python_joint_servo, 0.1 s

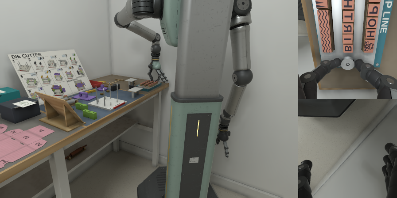R joints -17 10 -2 46 -6 -28 2, 150 -333 433, 1 -5 -100, 99 11 0, 126, tips 0 -75 145, 23 74 147, 0 74 147, -23 74 147. L joints 83 24 -110 94 -68 -8 30, 492 109 859, -1 1 -100, 64 76 1, 23, tips 0 22 145, 23 -99 132, 0 -19 146, -23 -99 133. Torso joints 816. Base. Camera -908 322 1207, 93 -11 -34, -11 -99 2
right.servo_j([-0.290, 0.170, -0.040, 0.795, -0.112, -0.489, 0.035])
right.gripper.move(0.126)
right.move_thumb(0.000, -0.075, 0.145)
right.move_index(0.023, 0.074, 0.147)
right.move_middle(0.000, 0.074, 0.147)
right.move_ring(-0.023, 0.074, 0.147)
left.servo_j([1.449, 0.410, -1.919, 1.638, -1.194, -0.139, 0.522])
left.gripper.move(0.023)
left.move_thumb(0.000, 0.022, 0.145)
left.move_index(0.023, -0.099, 0.132)
left.move_middle(0.000, -0.019, 0.146)
left.move_ring(-0.023, -0.099, 0.133)
torso.move(0.816)
base.move(0.000, 0.000, 0.000)

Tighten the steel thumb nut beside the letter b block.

right.servo_j([-0.287, 0.170, -0.041, 0.788, -0.112, -0.486, 0.035])
left.servo_j([1.391, 0.426, -1.833, 1.618, -1.252, -0.175, 1.008])
left.move_thumb(0.000, 0.022, 0.144)
left.move_index(0.023, -0.101, 0.131)
left.move_ring(-0.023, -0.102, 0.130)
